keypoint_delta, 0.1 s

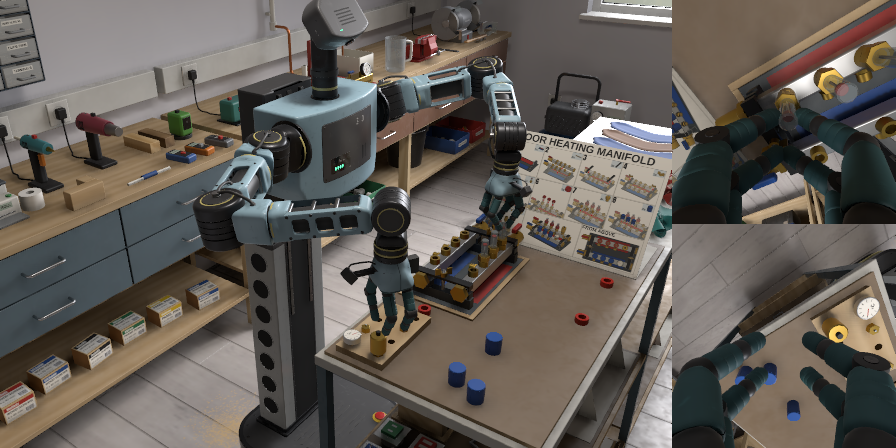R 83 715 1003, 0 100 0, -36 0 93, 30, tips 19 -23 131, 19 23 131, -19 23 131, -19 -23 131. L 388 753 1457, 0 100 0, -91 0 -41, 10, tips 19 16 130, 19 -10 129, -19 -6 127, -19 5 127. Base. Camera 889, -1 46 89, 100 2 0

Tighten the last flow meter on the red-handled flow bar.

R500500500499500504502500496t499501500i500500500m500500500r500500500 L511500501508500517493500486t500473485i500534476m500528479r500472479 B500500500
